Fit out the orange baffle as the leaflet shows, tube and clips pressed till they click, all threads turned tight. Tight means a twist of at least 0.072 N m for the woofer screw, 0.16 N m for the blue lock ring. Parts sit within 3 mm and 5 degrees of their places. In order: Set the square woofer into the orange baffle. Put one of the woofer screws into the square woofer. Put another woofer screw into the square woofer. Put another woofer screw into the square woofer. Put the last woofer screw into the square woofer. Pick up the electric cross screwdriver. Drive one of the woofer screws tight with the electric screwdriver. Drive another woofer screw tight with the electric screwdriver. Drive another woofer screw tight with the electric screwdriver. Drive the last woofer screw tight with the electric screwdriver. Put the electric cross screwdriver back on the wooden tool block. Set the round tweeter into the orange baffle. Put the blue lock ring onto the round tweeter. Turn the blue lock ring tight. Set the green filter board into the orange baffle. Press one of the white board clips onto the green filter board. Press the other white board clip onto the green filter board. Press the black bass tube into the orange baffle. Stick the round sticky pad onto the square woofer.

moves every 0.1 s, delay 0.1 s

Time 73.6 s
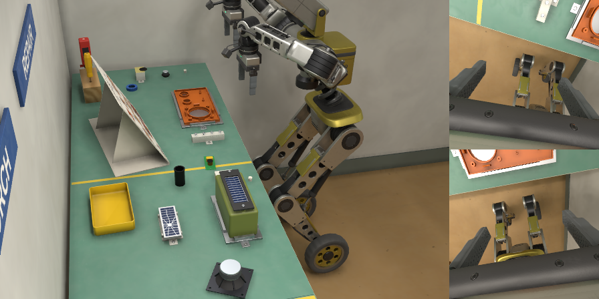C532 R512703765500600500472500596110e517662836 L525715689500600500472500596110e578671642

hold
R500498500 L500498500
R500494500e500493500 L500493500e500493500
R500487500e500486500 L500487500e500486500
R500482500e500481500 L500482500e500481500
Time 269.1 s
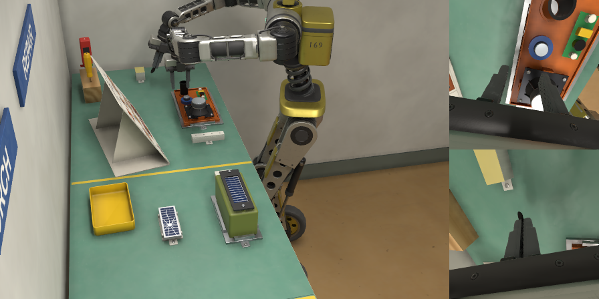C532 R433748798466594492591535521002e512681838 L462745743500600500598500521047e478676673

R535492452500500498500 L484495441
R534493452501500498500e490495490 L481495442500500499503e511492456
R534494452501500497500e486496485 L478495443
R534493452e485498483 L475495445
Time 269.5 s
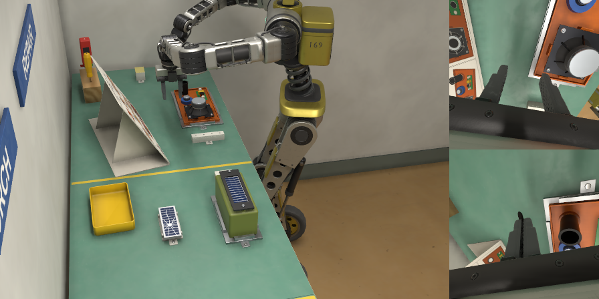C532 R448744777468594493592533521002e510679836 L455743716501600501598499521050e481673651

R534494452500500498500 L474495448499500500500
R534494452500500498500 L475495454
R534495452500500498500 L480496465
R534497453500500498500 L486498476
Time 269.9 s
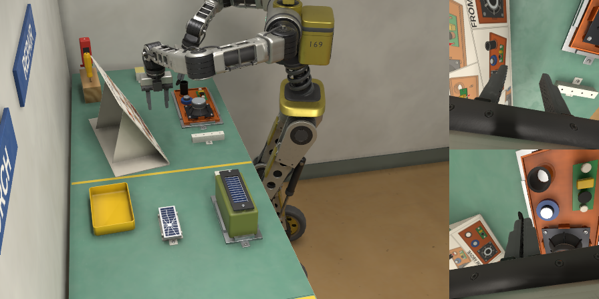C532 R463741755470595493593530521002e503679826 L444740694501600500598499521050e487672638

R531500457501500498500 L493499488
R526502464
R519506474 L500500500
R512508484
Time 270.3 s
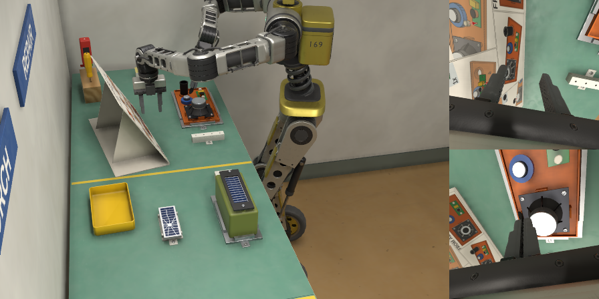C532 R476740736473596494594528521002e495681811 L440740687501600500598499521050e488672636

R505506492
hold
hold
R500500500
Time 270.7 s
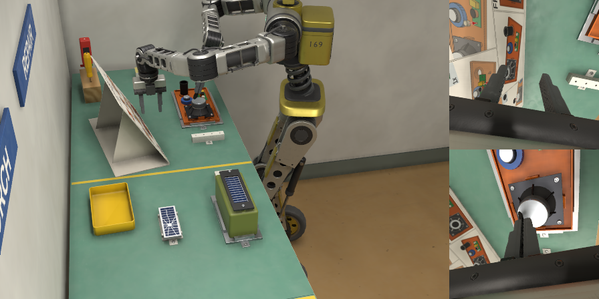C532 R479743732473596494594528521002e494683807 L440740687501600500598499521050e488672636

hold
R500503500
R500506500
R501506500
R502505500
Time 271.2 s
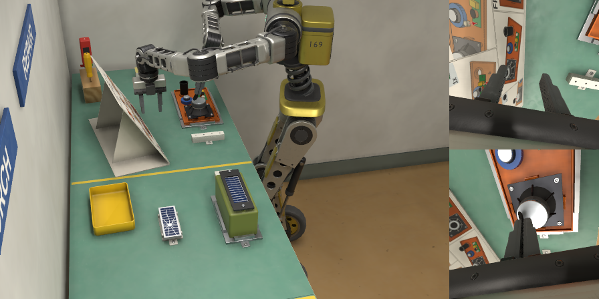C532 R479744732473596494594528521002e494684807 L440740687501600500598499521050e488671636

R503504501
R504504501
R504504501
R504505501
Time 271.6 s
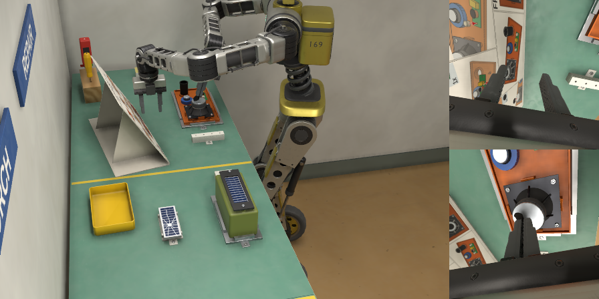C532 R481746732473596494594528522002e495685807 L440740687501600500598499521050e488671636

R503505501
R502505501
R501505501
R501505500
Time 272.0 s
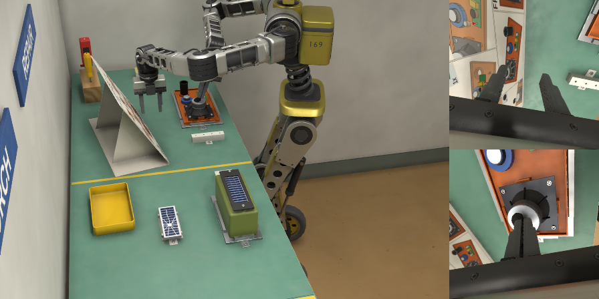C532 R482748732473596494594528521002e495686807 L440740687501600500598499521050e488671636

R501505500
R501504500
R501504500
R501504500
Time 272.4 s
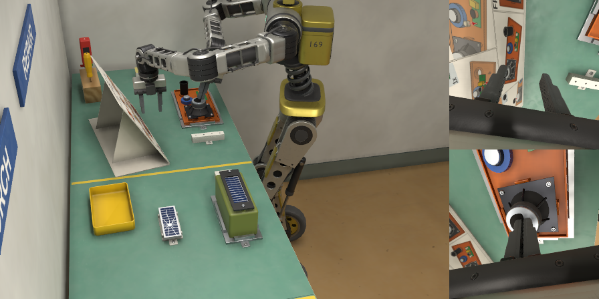C532 R482750733472596494594528521002e495687807 L440740687501600500598499521050e488671636

hold
hold
R501505499501499499510
R502505499501499499508
R502498500
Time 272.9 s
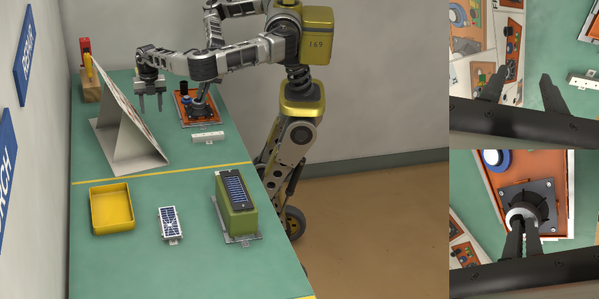C532 R482750733473596495594528521012e495688807 L440740687501600500598499521050e488672636

R502493501500500498500
R499493500501500493500
R496498499503500487500
R495502498504499483500
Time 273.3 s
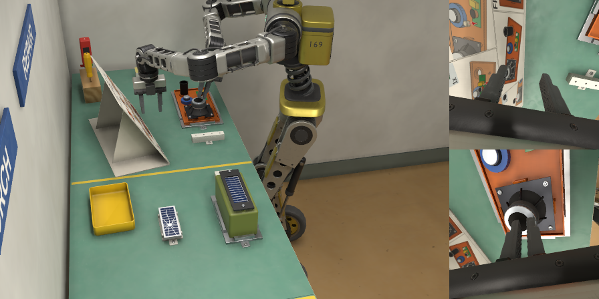C532 R483749733477597495595523522010e495686807 L440740687501600500598499521050e488672636

R495504498504499483500
R497506499502500489500
R499508500501500495500
R499507500
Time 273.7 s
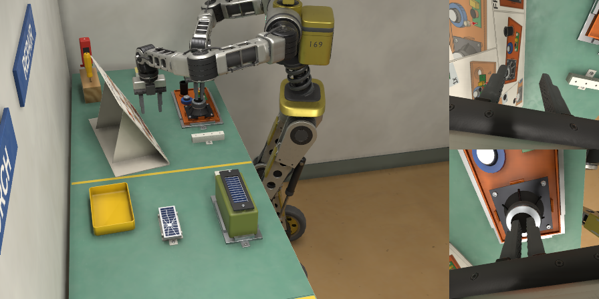C532 R481750732500600500597500523010e494687802 L440740687501600500598499521050e488671636

R499506500
R500508500
R500509500
hold
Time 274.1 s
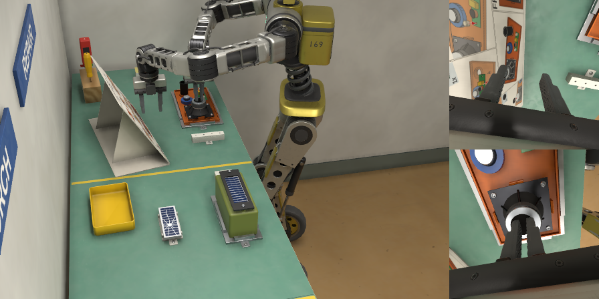C532 R481751732501600500597499523009e494687802 L440739687501600500598499521050e488671636

hold
hold
R500501500
R501492501500500500515
R505481505
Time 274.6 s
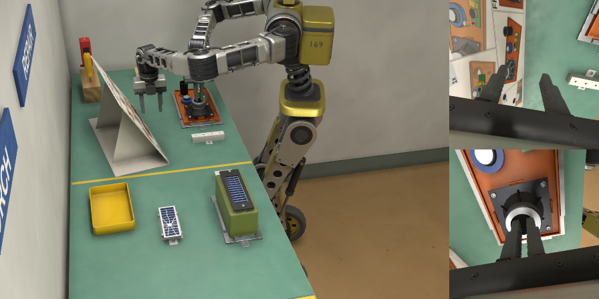C532 R481751732501600500597499523010e494687802 L440740687501600500598499521050e488672636

R513475510500500500527
R522473518
R529472524500501500519
R530473525
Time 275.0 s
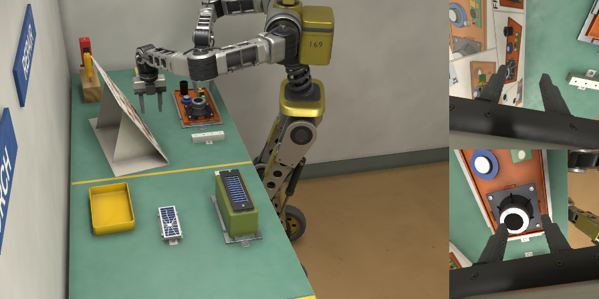C532 R486741736501600500597499523051e494683808 L440740687501600500598499521050e488671636

R528477523
R521483517
R514489511
R507494506
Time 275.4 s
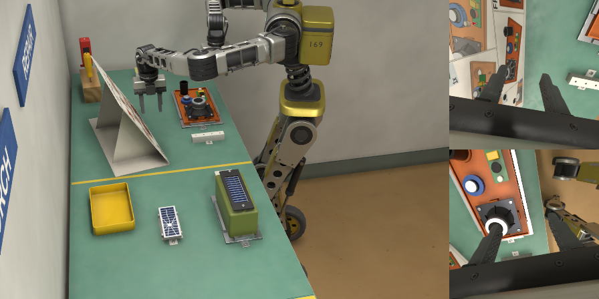C532 R498731746500600500597500522070e498678818 L440740687501600500598499521050e488671636

hold
hold
hold
hold
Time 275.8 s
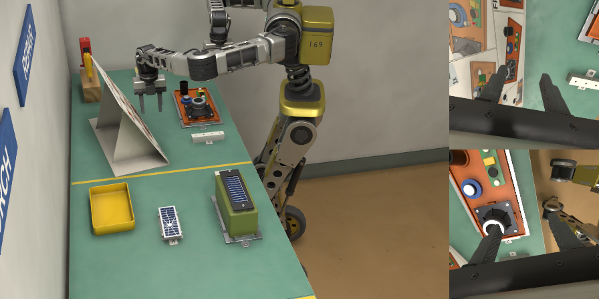C532 R500729748500600500597500522070e498677820 L440740687501600500598499521050e488671636

hold
hold
hold
hold
